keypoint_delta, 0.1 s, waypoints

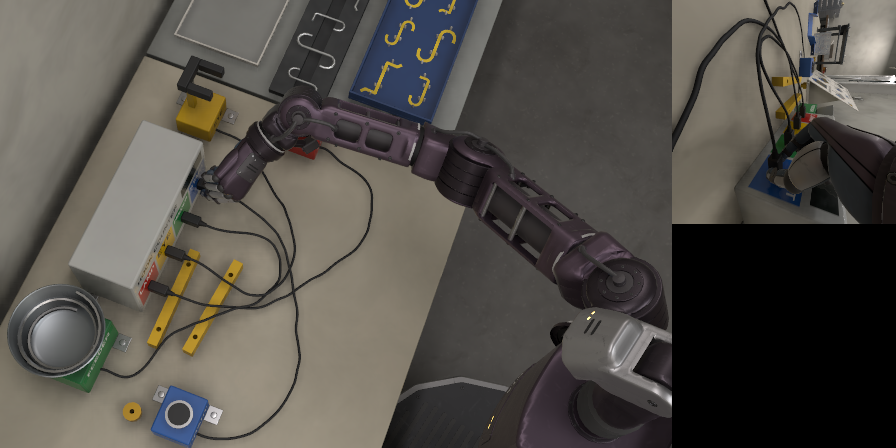R -104 1323 573, -70 69 18, -23 1 -97, 6, tips 16 27 105, 13 52 106, 6 37 53, -8 36 47, -19 35 43. Base. Camera 1373, 7 93 36, 100 -7 0

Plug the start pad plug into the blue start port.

R504484495504502509500502491t499489500i499510499m500500501r500500501l501499502 B500501500
